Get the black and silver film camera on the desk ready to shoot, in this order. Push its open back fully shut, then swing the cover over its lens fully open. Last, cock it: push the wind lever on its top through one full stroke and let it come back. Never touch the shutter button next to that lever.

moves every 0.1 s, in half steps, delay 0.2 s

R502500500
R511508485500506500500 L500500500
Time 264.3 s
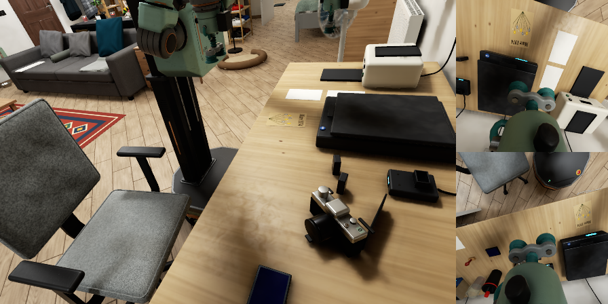C538 R485546405500600500539500592040e468461475 L575557471501600500539500592040e529483534

R525522462500514500500
R543536439500524500500
R556546427500530500500
R561550421500532500500
R559550419500532500500
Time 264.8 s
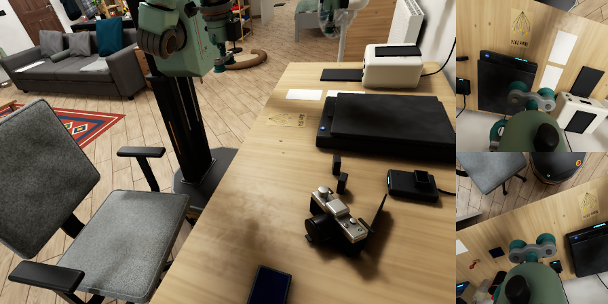C538 R492551397499600500550500587040e472462466 L575557471501600500539500592040e529483534

R559548419498532498500
R561548419498532498500
R561548419498532498500
R561550419498534500500
R559550421498536500500
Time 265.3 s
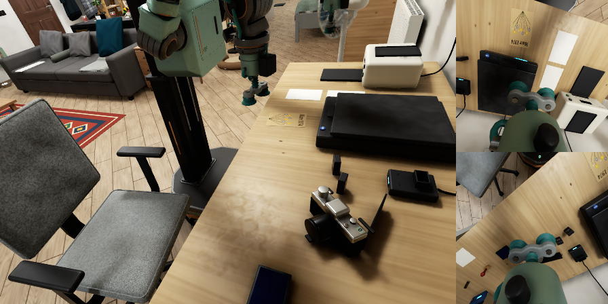C538 R507564376499600501573500569040e480471441 L575557471501600500539500592040e529483534

R559550425498538498500
R554552426498538498500
R552556430498534498500
R552562432498528498500
R554568432498526498500
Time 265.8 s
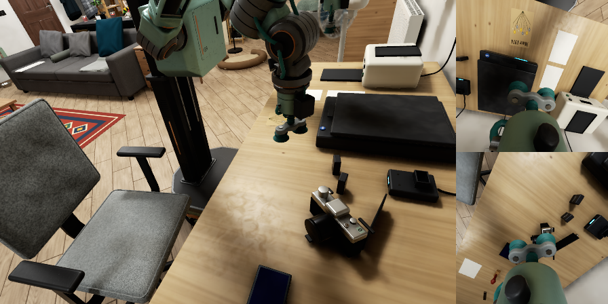C538 R522577356499600501591501542040e484487419 L575558471501600500539500592040e529483534

R550578436498526500500
R545586442498526500500
R538584449498526498500
R534574457498524498500
R522550472498518498500
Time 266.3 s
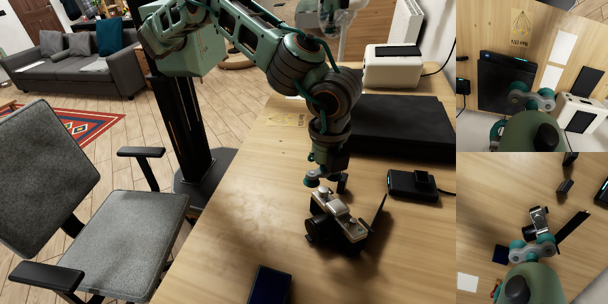C538 R535597340499600500598501519040e488514402 L575558471501600500539500592040e529483534

R511522489
hold
hold
R500498500500500500500
hold
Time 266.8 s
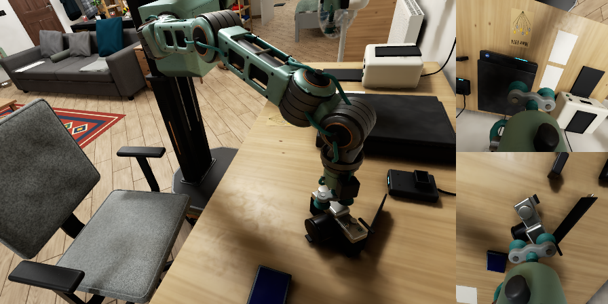C538 R538605335500600500600500509040e489533397 L575558471501600500539500592040e529483534

R498504500500500500460
R488516505500502500500
R479526508
R486530505500502498500
R494526501
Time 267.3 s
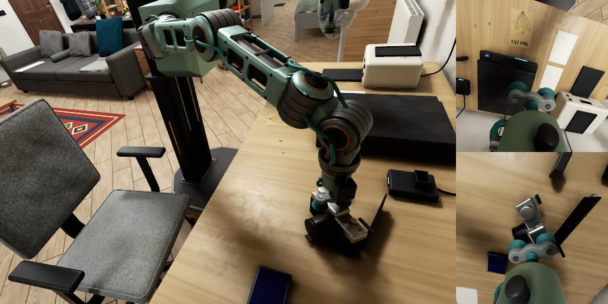C538 R536608335500600500600500508000e489531397 L575558471501600500539500592040e529483534

R498516500
R498510500
R498500500
R500488500
R500476500
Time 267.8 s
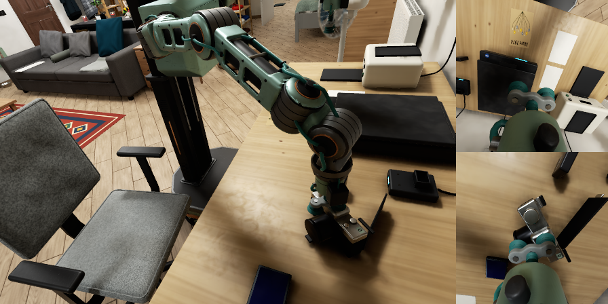C538 R535610335503600500600497507000e488531397 L575557471501600500539500592040e529483534

R500466502499500506500
R500470504
R500478504499500506500
hold
R500494500499500508500
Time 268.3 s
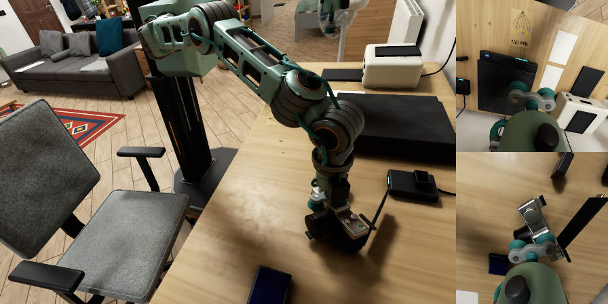C538 R535606335502600501600498507000e487528397 L575557471501600500539500592040e529483534

hold
hold
R473490508497506506500
R447490514497512506500
R426490518499516506500
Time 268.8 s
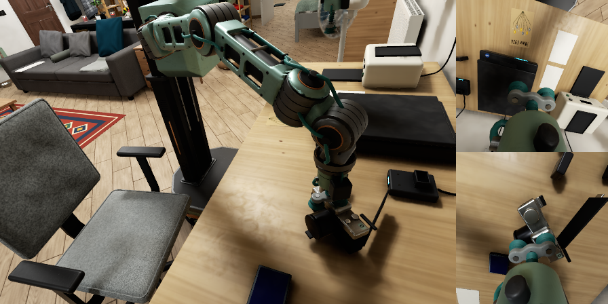C538 R535606335501600501600499507000e488529397 L575558471501600500539500592040e529483534

R420490519499518506500
R418490519499518506500
R418490519499518506500e475444508
R422490519501520506500e475454506
R426494518501520506500e480464504
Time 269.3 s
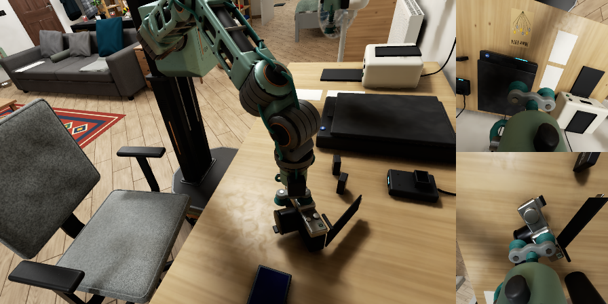C538 R516605339501600500600499492000e483512399 L575558471501600500539500592040e529483534

R445510515502514504500e490486501
R465524509e500506496
R484526505e508516497
R496520502500498502530e510514497
R500508504
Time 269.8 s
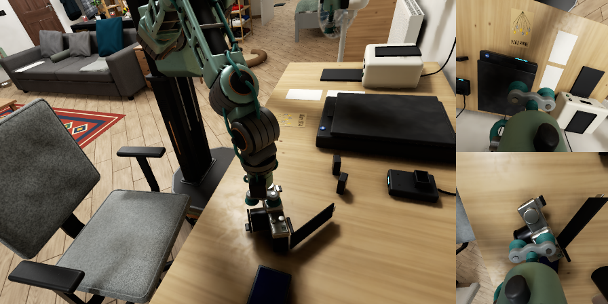C538 R502609342501600500598499480000e477504399 L575557471501600500539500592040e529483534

R500506504502500504500
hold
hold
hold
hold
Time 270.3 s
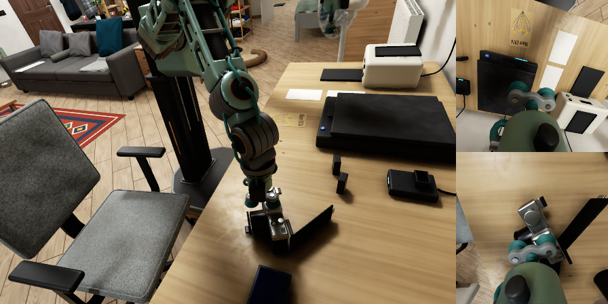C538 R502611343501600500598500481040e478506399 L575558471501600500539500592040e529483534

R502474502
R512452505500498498500
R540454523498492496500
R569474540499488494500
R586490549499486492500
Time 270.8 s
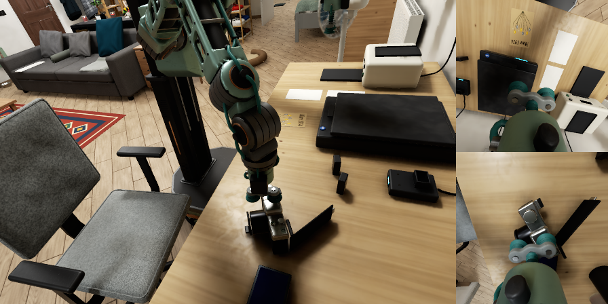C538 R504605343501600500598499482040e477503400 L575558471501600500539500592040e529483534

R588502550501486490500
R577520543501484490500 L500500500
R561536533499484490500
R535554519499490490500
R511566507499496488500
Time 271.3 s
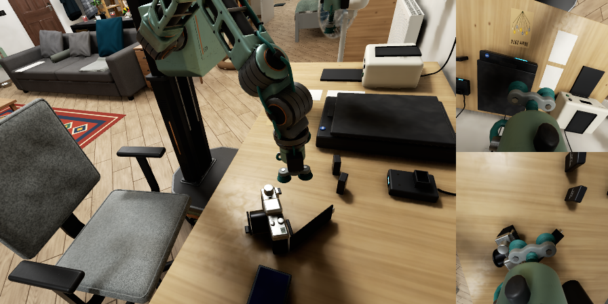C538 R524605355508600500600492495040e484501406 L575558471501600500539500592040e529483534

R496574500501500486500
R492572497499500486500
R486564497
R480552498
R474530498
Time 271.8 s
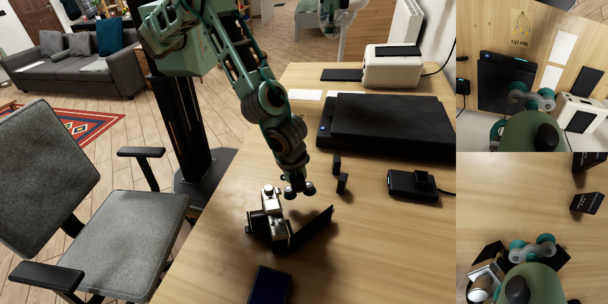C538 R526623356519598500598481498040e486512401 L575558471501600500539500592040e529483534

R476508498
R484486499
R494474499
R498468500e497478508
R500470500e499480510
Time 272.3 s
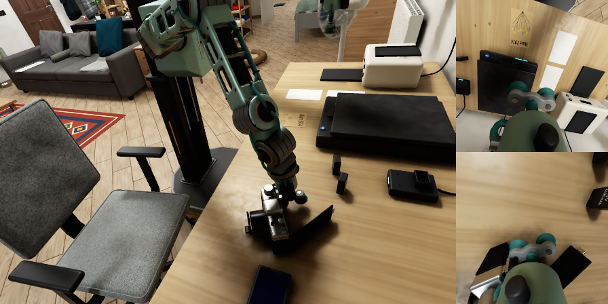C538 R521627356519598500598481498040e484515399 L575558471501600500539500592040e529483534

R500480500e499486506
Re502496502
R500498500
hold
hold
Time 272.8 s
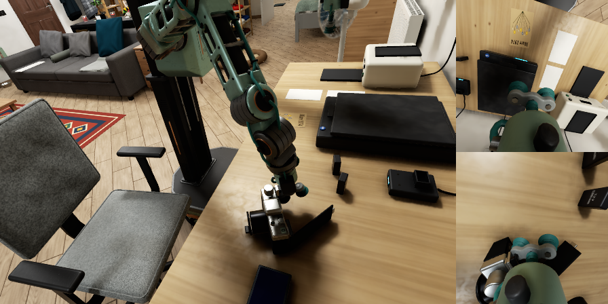C538 R521622356519598500598481498040e484511401 L575557471501600500539500592040e529483534

hold
hold
R500498502
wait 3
R516502501502500502500
R532500501502500504500
R533472495499500510500
R523442486497500514500
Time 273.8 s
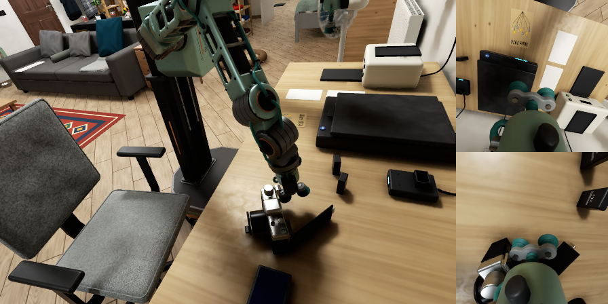C538 R523622356518598500598482498040e485511401 L575557471501600500539500592040e529483534

R525442466487502511500
R533466447476502504500
R545490424468502499500
R550500412462502495500
R549506416460502493500
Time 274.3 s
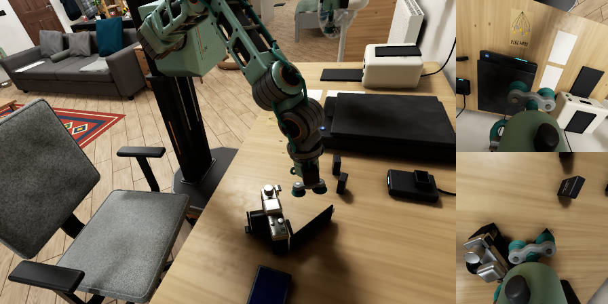C538 R531612347511599489599488499040e490510405 L575557471501600500539500592040e529483534

R540514429462500493500
R524548458
R507578491496500500500
R484572529514500505500
R467544559525500510500
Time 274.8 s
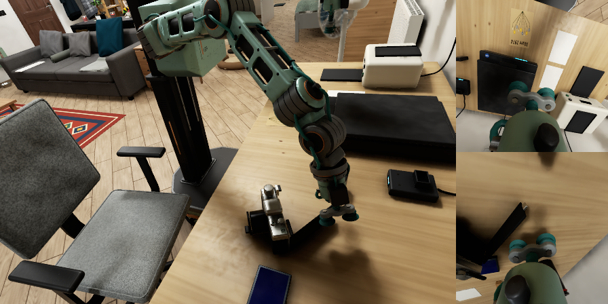C538 R541618331515592464599485501040e496524405 L575557471501600500539500592040e529483534

R458516569533500513500
R453504562537500515500
R443502551537500515500
R440502541533500513500
R445502527521500508500
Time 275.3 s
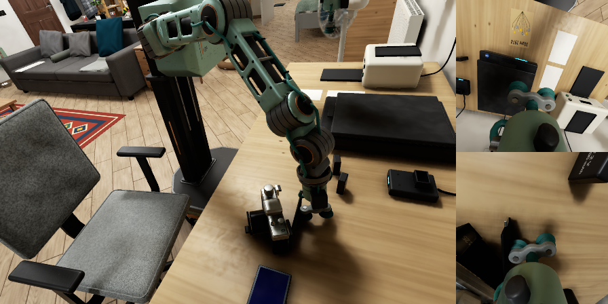C538 R532627345505599488600495498040e494526403 L575557471501600500539500592040e529483534

R460498517
R491490515
R517478515500502500500
R525460516500508500500
R519444518500516502500
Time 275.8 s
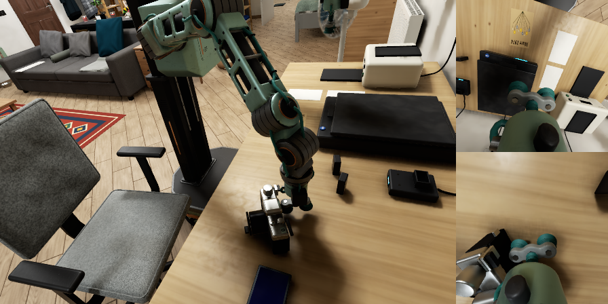C538 R523626351500600500600500498040e490521401 L575557471501600500539500592040e529483534

R509432517500522500500
R499434514500524500500e492448519
R483460509500518500500e491462511
R474492504
R478520500
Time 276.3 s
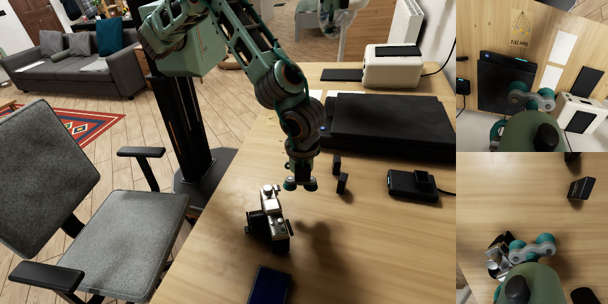C538 R526611354501600500598499482040e489510405 L575558471501600500539500592040e529483534

R490536499
R500544500
R502540500
R500526502
hold
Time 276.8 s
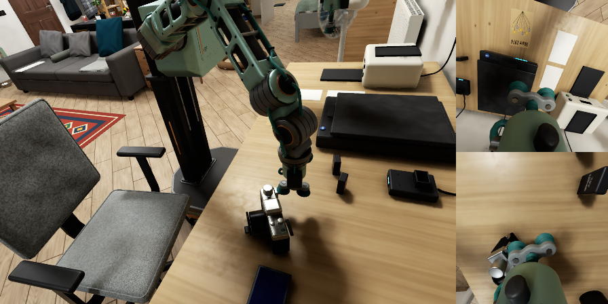C538 R523618354500600500598500481040e489511404 L575558471501600500539500592040e529483534

hold
hold
R496474500500500496500
R492444499501498492500
R482422494501498484500
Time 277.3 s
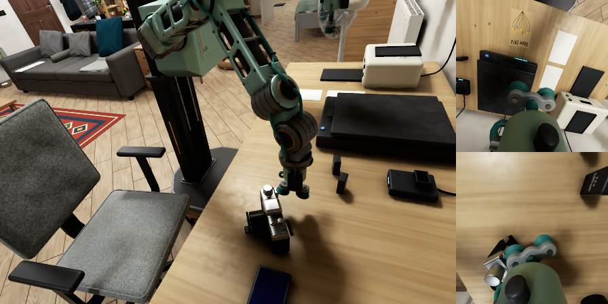C538 R523620355500600500598500481040e490513404 L575558471501600500539500592040e529483534

R473416490502500478500
R460422481503500470500
R448434474503500464500
R440454469503500462500
R440470469503500462500
